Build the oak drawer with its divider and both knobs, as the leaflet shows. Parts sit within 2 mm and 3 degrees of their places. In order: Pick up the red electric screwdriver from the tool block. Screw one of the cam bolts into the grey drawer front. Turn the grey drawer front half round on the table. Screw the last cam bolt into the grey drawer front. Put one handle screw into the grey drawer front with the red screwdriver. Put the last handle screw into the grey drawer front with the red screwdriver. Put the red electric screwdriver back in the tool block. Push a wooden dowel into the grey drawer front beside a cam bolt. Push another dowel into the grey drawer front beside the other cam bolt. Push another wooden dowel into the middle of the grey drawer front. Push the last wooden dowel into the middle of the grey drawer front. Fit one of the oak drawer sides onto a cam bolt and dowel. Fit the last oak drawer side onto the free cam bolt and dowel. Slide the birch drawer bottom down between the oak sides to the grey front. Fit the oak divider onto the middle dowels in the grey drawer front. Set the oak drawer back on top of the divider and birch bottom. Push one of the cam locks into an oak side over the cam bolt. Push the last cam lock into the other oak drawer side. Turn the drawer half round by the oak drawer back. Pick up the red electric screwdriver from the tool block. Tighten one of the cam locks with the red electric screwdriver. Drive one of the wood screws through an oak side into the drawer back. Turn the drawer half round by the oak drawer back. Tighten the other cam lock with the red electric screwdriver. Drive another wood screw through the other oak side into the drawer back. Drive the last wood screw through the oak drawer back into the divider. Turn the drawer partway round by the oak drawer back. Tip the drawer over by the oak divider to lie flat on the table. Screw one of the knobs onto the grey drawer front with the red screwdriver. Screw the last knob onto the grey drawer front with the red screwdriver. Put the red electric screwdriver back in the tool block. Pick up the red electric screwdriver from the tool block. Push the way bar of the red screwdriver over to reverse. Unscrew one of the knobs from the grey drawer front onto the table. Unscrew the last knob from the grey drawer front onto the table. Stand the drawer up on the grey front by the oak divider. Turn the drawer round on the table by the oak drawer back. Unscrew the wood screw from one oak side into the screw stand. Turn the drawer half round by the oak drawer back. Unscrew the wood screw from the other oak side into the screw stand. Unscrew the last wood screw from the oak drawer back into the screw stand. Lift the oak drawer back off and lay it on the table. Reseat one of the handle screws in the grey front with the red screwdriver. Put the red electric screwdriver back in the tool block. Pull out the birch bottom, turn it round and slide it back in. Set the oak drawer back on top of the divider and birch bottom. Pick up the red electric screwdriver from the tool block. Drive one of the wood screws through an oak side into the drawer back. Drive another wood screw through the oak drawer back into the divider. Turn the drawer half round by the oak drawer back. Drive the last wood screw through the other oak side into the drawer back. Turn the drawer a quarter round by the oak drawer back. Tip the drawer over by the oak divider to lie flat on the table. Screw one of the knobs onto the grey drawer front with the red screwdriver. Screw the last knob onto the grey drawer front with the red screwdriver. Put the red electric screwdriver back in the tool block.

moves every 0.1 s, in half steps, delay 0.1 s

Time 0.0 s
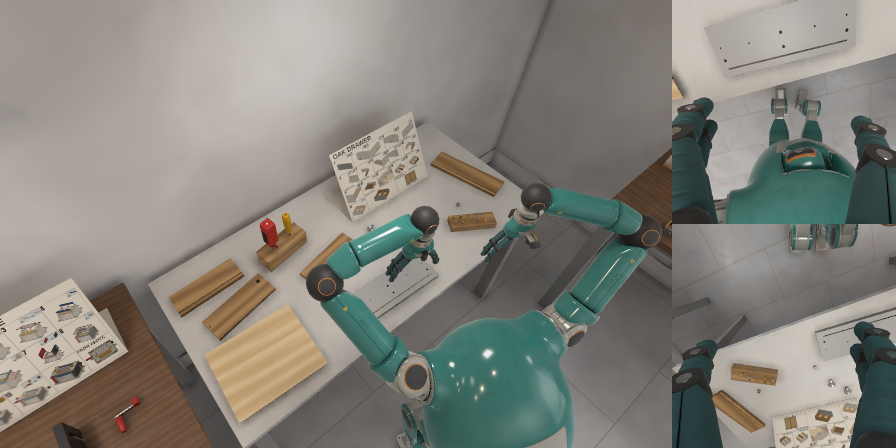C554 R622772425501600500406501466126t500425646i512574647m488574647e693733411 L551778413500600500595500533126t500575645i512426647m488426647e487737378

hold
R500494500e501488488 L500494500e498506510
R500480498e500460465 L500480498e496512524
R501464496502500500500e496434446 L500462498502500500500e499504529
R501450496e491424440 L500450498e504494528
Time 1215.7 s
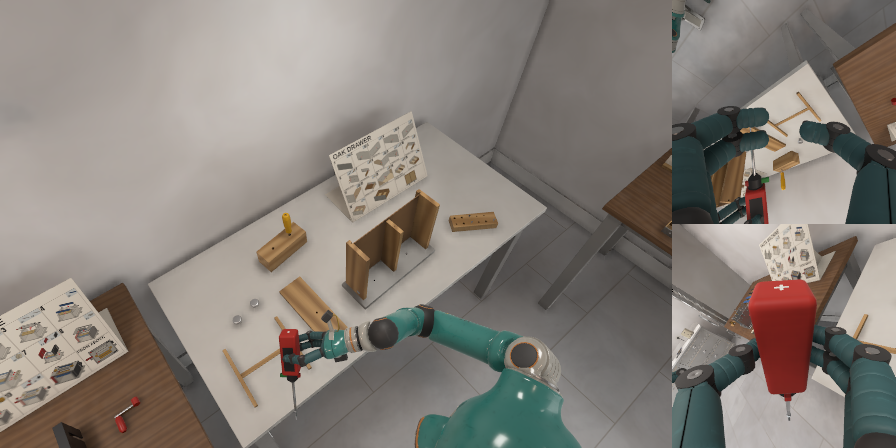C554 R466757343405532493516563576035t500474644i512526647m488526646e555797380 L450768279492593535401490505026t500522630i512479630m488479631e481728189

R500378500e453402497
R503380505e464400498
R511404523502502500500e482422506
R521432544502504500500
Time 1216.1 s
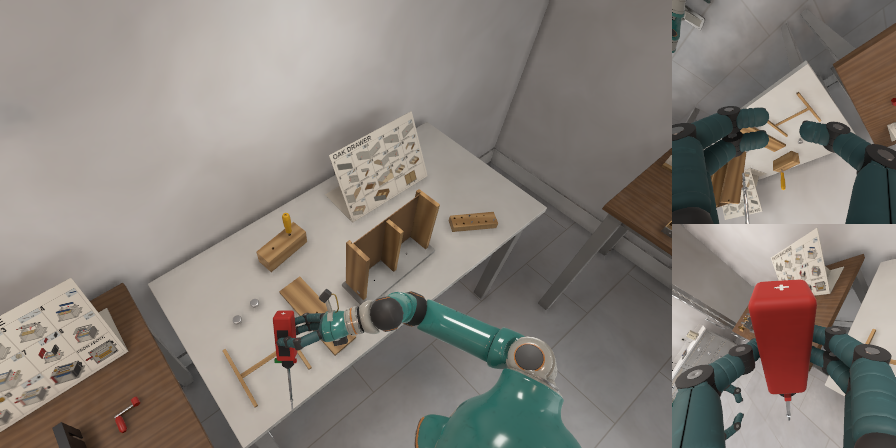C554 R466731344406532493516563576035t500474644i512526647m488526646e545776380 L450768279492593535401490505026t500522630i512479630m488479631e481728189

R532476573504506501500
R546502595506506501500
R555520605508506500500e557534554
R562520603508508500500e562536551
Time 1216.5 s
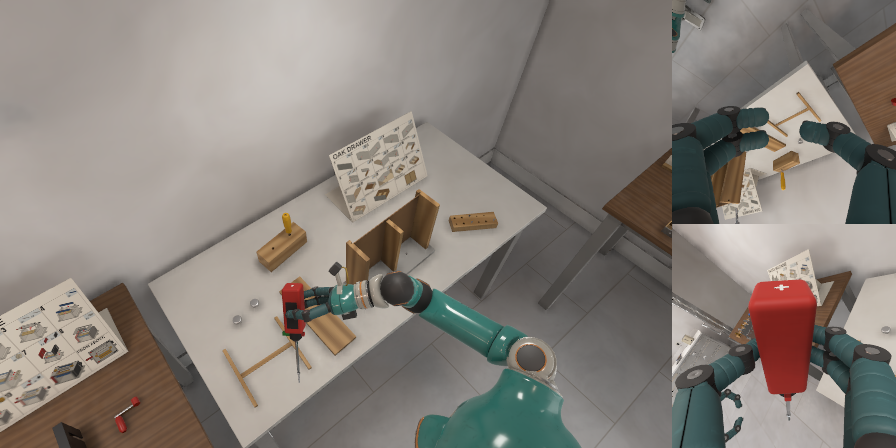C554 R473724358405532497518560578035t500474644i512526647m488526646e550771387 L450768278493593535401490505026t500522630i512479630m488479631e481728189

R565520599510508500500e566534550
R568518596510508500500e571532547
R571518599512508501500e574530544
R572512597514508501500e575524538
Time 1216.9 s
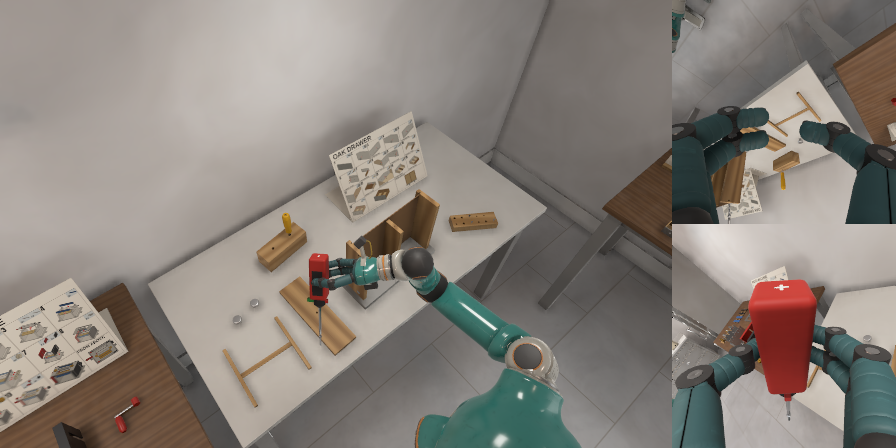C554 R487728380405532505522555581035t500474644i512526647m488526646e564778398 L450768279493593536401490505026t500522630i512479630m488479631e481728189

R571510593515510499500e574520534
R569504590516510500500e573514529
R569502592519508498500e574512528
R570498596521508499500e573506523
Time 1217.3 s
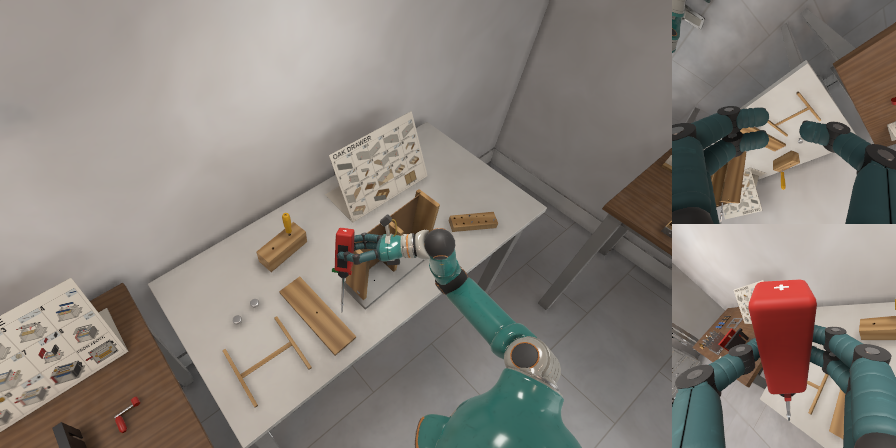C554 R502730400406530514527546585035t500474644i512526647m488526646e580783405 L450767279492593536401490505026t500522630i512479630m488479631e481728189

R568490596525508498500e569498520
R565484598528510496500e563492519
R561476599532510493500e558482518
R554472595535508492500e550476514
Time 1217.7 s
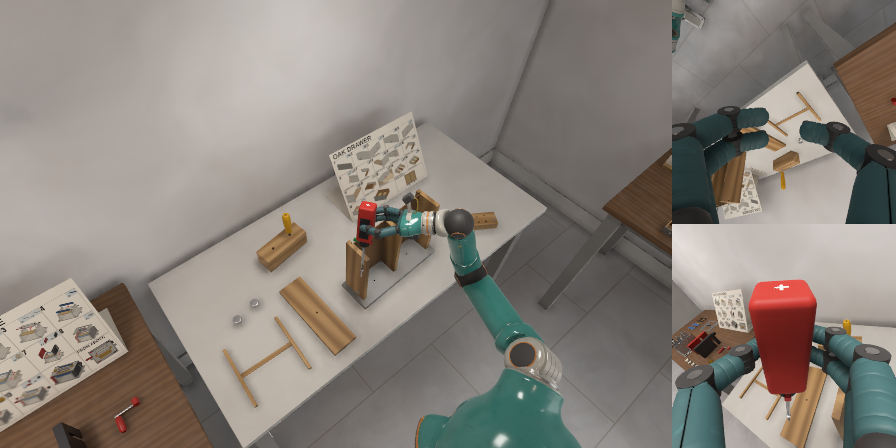C554 R517729421407528525533529590035t500474644i512526647m488526646e595783410 L450768279492593536401490505026t500522630i512479630m488479631e481728189

R544480582535506492500e545484510
R533504567531504491500e538502503
R519548543520504494500e533542491
R510582519511502498500e532574477
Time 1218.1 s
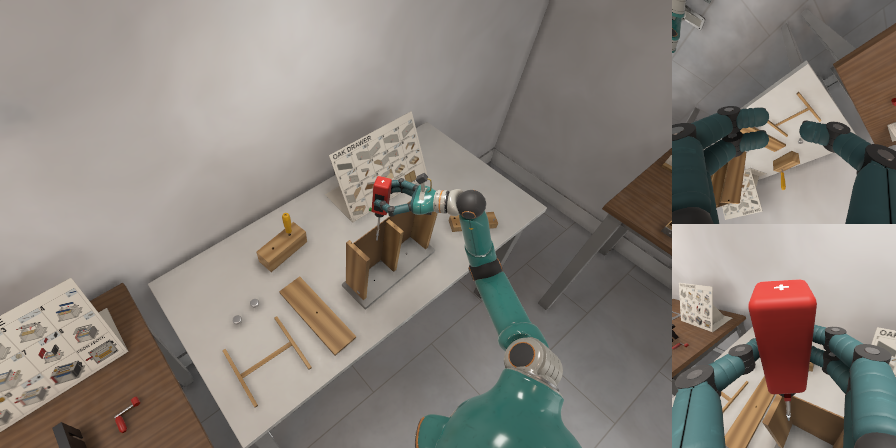C554 R527726439410527535538504593035t500474644i512526647m488526646e605781412 L450768279493593535401490505026t500522630i512479630m488479631e481728189

R501616504e531598464
R502616500e531596454
R500622498e533596448
R500620498e532588442
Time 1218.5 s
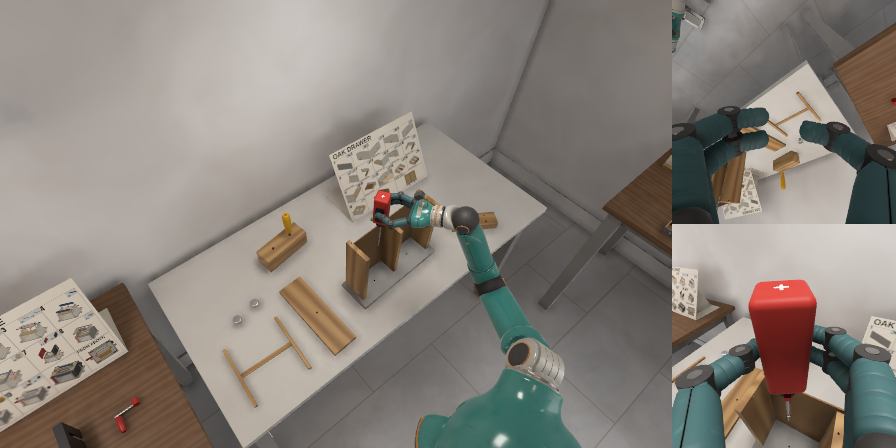C554 R528744442411525537538499592035t500474644i512526647m488526646e612799405 L450767279492593535401490505026t500522630i512479630m488479631e481728189

R500626498e532584435
R502620499e530574433
R500620498e530566433
R500610498e525554438
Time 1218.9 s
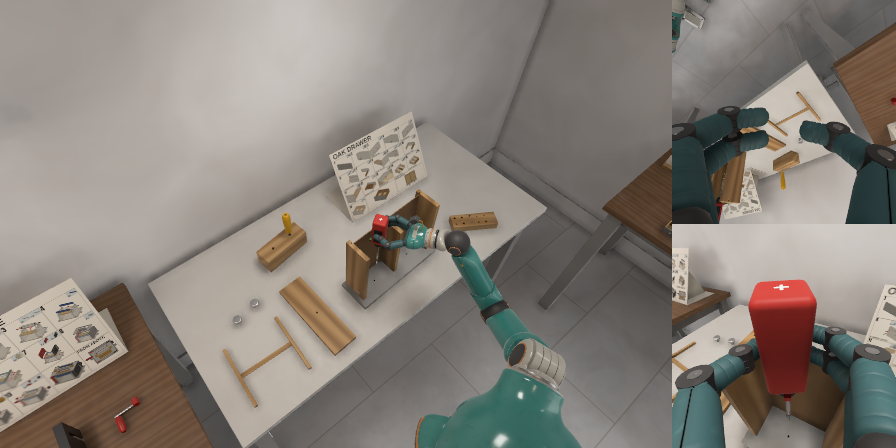C554 R528774442411525537538500592035t500474644i512526647m488526646e619817391 L450767279492593535401490505026t500522630i512479630m488479631e481728189

R500584498
R500554500
R500522500
hold
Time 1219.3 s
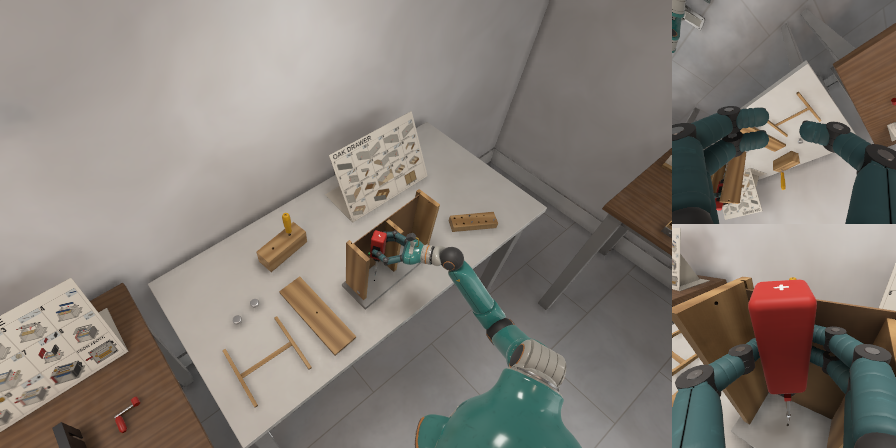C554 R528792442411525537538500592035t500474644i512526647m488526646e623826381 L450768279492593535401490505026t500522630i512479630m488479631e481728189

hold
hold
R500498500
R500500500
R500506498
